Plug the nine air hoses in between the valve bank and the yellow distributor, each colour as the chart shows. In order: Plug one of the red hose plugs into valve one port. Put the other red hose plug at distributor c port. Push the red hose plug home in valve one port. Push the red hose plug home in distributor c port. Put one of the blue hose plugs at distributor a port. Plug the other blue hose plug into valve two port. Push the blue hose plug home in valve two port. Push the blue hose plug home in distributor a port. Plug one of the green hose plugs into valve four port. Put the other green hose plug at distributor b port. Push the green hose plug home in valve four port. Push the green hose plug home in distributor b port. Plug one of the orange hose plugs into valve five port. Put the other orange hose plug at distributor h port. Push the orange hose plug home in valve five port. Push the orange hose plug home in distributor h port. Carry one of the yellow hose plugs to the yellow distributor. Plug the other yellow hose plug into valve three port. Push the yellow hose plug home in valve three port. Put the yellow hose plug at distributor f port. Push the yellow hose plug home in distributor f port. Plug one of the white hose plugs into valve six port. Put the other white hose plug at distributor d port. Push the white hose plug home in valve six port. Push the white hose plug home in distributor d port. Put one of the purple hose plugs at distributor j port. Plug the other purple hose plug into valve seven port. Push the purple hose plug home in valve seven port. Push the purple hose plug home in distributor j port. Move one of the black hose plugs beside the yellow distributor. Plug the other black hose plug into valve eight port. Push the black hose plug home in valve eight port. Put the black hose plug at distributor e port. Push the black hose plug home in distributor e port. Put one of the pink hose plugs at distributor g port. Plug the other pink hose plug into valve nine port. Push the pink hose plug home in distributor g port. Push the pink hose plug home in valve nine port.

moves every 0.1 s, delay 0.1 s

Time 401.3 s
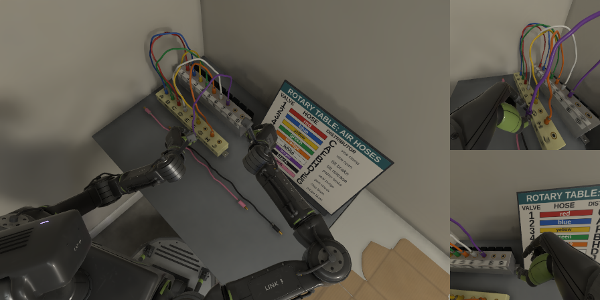C566 R531721356458575552582508556012t515527624i515566625m506544574r490541566l478539560e559675244 L478731358549574545567500426002t515466624i516443626m506455563r490456556l478458550e407734312

R533503464497488503500 L529524505t504476490i505524489e514481514
R527502471498490502500 L521522511t504472488i504527486e509484512
R518501479499493501500 L512517511499500499500t505469486i503531484e505488509
R508500489499496501500 L505509507t506466483i507534481e503493505
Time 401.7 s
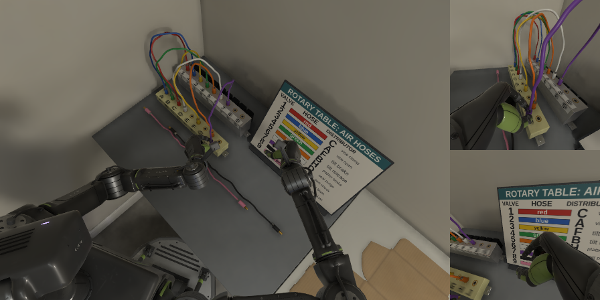C566 R544722342448574542572513568012t515528624i515566625m506544574r490541566l478539560e561675228 L490741359548574547569501427001t515465624i516443626m506455563r490456556l478458550e411728317

R501499496 Lt506463480i508536478
Lt505466483i507534481
Lt504473488i505527487m500500499
Lt503481493i503519492r499500499l500500499
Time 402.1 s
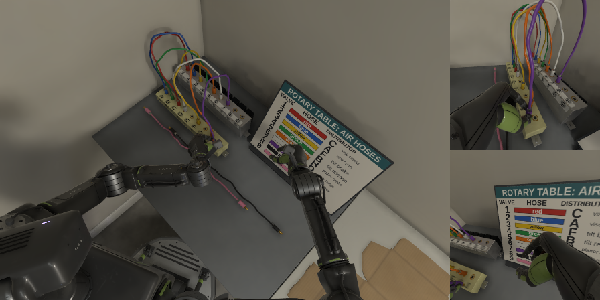C566 R546722340446574540571514569012t515527624i515566625m506544574r490541566l478539560e561675227 L491742361549574546569500427001t515465624i516443626m506455563r490456556l478458550e411727318

Lt503483494i503518493
R498499500 Ll500501500
Ll500500501
hold
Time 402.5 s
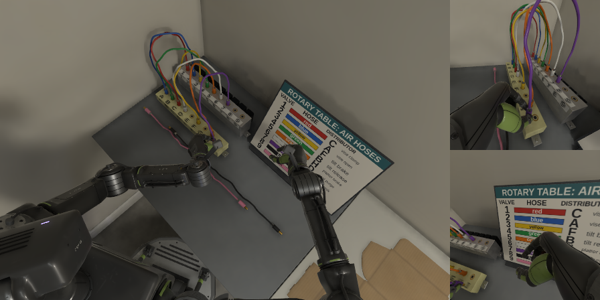C566 R546722340446574540571514569012t515527624i515566625m506544574r490541566l478539560e561675227 L491742361549574546569500427002t516465624i516442626m506455562r489457555l478458550e411727318

hold
hold
hold
hold
